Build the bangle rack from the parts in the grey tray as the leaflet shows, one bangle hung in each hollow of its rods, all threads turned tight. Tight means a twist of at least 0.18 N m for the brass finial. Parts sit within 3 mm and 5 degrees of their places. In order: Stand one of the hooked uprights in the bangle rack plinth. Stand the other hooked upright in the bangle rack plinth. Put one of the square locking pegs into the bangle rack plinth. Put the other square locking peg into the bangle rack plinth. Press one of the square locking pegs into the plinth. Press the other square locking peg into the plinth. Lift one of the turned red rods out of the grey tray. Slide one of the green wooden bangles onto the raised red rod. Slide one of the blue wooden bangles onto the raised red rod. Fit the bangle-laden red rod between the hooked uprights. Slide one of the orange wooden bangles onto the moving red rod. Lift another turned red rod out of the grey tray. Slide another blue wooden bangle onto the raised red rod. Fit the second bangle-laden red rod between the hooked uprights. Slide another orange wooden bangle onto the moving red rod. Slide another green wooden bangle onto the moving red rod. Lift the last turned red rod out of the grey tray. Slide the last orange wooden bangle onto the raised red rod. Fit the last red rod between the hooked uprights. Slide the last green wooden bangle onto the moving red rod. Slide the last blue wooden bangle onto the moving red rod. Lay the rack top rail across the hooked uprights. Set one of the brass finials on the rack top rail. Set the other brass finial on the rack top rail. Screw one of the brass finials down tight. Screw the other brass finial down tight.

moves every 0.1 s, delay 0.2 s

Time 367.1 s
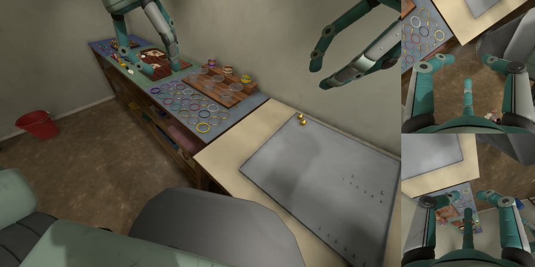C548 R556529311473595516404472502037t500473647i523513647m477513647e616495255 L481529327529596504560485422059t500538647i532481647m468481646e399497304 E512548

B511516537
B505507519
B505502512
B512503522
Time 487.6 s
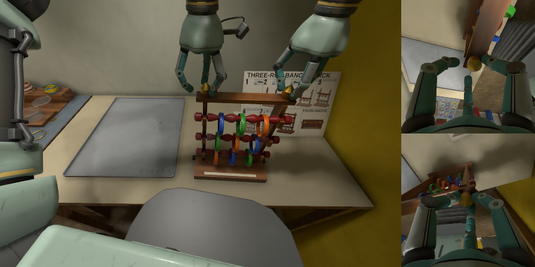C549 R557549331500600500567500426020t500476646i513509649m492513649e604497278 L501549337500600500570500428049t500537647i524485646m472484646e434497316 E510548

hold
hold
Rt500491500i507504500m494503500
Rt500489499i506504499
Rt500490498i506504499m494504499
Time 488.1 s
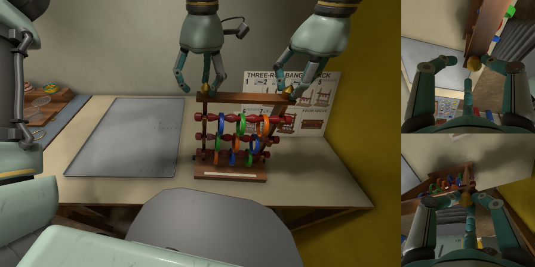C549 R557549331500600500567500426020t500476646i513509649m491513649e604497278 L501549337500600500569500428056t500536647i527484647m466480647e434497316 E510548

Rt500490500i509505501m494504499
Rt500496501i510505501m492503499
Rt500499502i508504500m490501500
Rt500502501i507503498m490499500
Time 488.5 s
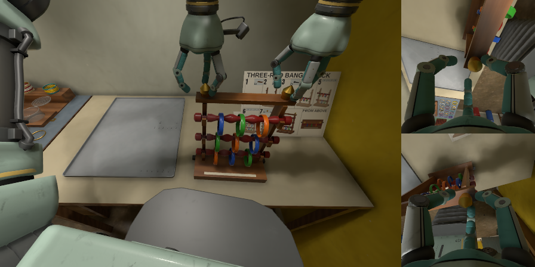C549 R557549331500600501567501426041t500463645i521514649m484517647e604497278 L501549337500600500569500428056t500536647i527484647m466480647e434497316 E510548

Ri506503498
Ri507503498m496499499 Lt500499500
hold
hold
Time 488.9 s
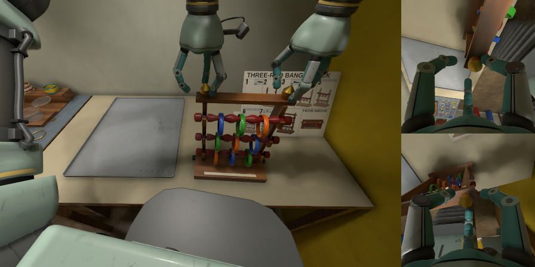C549 R557549331500600501567501426052t500464646i530518647m474517647e604497278 L501549337500600500569500428056t500536647i527484647m466480647e434497316 E510548

hold
hold
R498499498500507500500 L501499497500507500500
R497499498500515500500 L503498496500514500500
R496499498500520500500 L504498495500519500500
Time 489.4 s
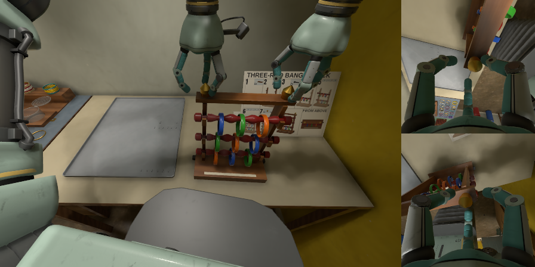C549 R557549331500600501567501426055t500464646i534520647m473517647e604497278 L501549337500600500569500428055t500536647i527484647m466480647e434497316 E510548

R496498498500521500500 L504498495501519500500
R496498498500521500500 L504498495501519500500
R495498498500521500500 L504499495500519500500
R495498499500521500500e494498502 L504499495500520500500
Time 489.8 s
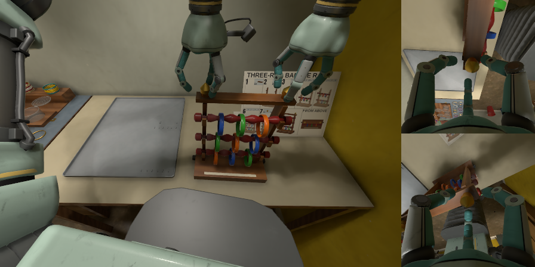C549 R556549330500600500547501412055t500464646i534520647m473517647e604497278 L502549336500600500552500415055t500535647i527484647m466480647e435497316 E510548

R496499499500520500500e494497502 L504499495500519500500
R497499499500514500500e496498502 L502498496500513500500
L501498497
hold
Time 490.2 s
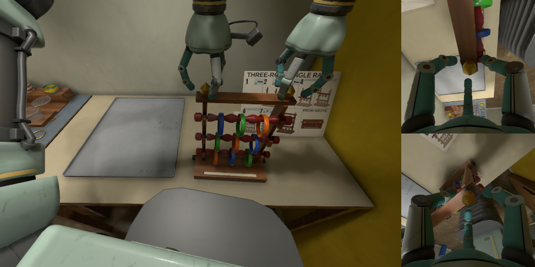C549 R555549330500600500524500403055t500464646i534520647m473517647e602495278 L504549334500600500530500405055t500535647i527484647m466480647e436496316 E510548

hold
hold
Lt500490500i492505500m509505500
Lt500488501i494504502m508505501
Lt500487501i493504502m508505501
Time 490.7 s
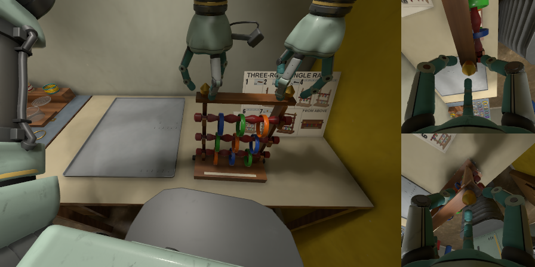C549 R555549330500600500521500402055t500464646i534520647m473517647e602495278 L504549334500600500528500404055t500535647i527484647m466480647e437496316 E510548

Lt500490499i492505500m509505500
Li490506498m508505499
Lt500497499
Lt500496499m505503499
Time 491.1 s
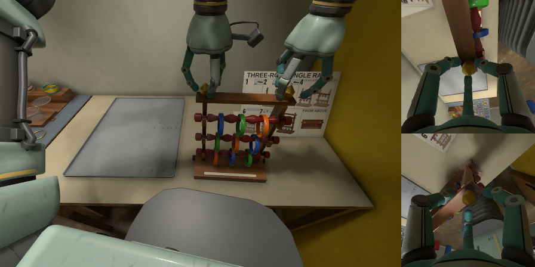C549 R555549330500600500521500402055t500464646i534520647m473517647e602495278 L504549334500600500528500404032t500521647i519489648m476486647e437496316 E510548

Lt500494499i494503498m508504498
Lt500493499i492504498m511506498
Lt500492498i489505497m512506497
Lt500491497i488506496m513507495
Lt500491496i487507494m514508494
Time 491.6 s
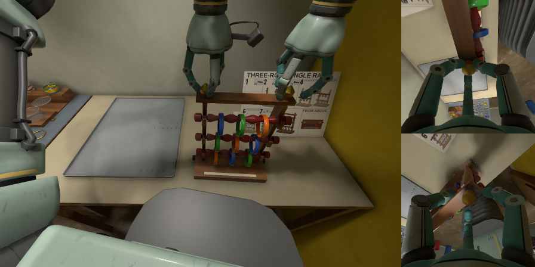C549 R555549330500600500521500402055t500464646i534520647m473517647e602495278 L504549334500600500528500404023t500518648i514492648m480488648e437496316 E510548

hold
Rt500510500i491495500m508494500
Rt500512502i492495502m506496502
Rt500512501i492495501m506496502
Rt500511500i490494500m507496501
Rt500507499m509495499
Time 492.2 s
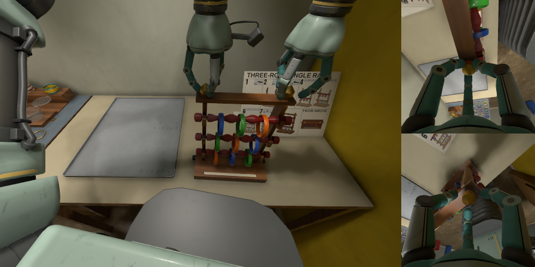C549 R555549330500600500521500402042t500472647i528516647m477513647e602495278 L504549334500600500528500404022t500518648i514492648m480488648e437496316 E510548

Rt500505499i494497499m510494498
Rt500506498i495497498
Rt500508497i492495497m505497499
Rt500510495i489494495m508496497
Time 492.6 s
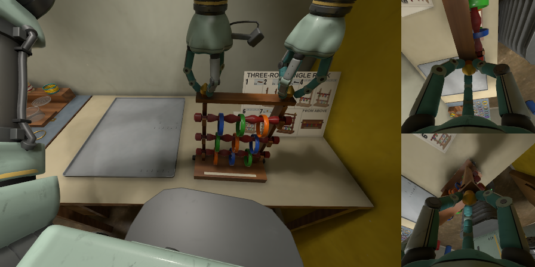C549 R555549330500600500521500402025t500480648i521512648m486508648e602495278 L504549334500600500528500404022t500518648i514493648m480488648e437496316 E510548

Rt500511495i487492494m510494496
Rt500512494i486491493m513492494
Rt500513494m514492493
hold
hold
hold
R500498499
R501498498
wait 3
R500498499500508500500 L499499499500508500500
R500498500500516500500 L499499499500516500500
R500498500500521500500 L499499498500521500500
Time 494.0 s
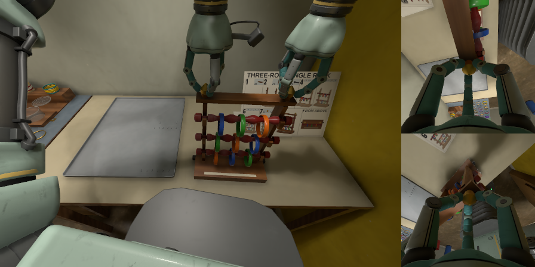C549 R555549330500600500521500402022t500481647i520512647m488507648e602495278 L504549334500600500528500404022t500519648i514493648m480489648e437496316 E510548

R501498500500521500500 L499500498500521500500
R501498499500515499500 L499500498500515500500
R501498499
L499499498500503500500t500498498i499505497m507496497
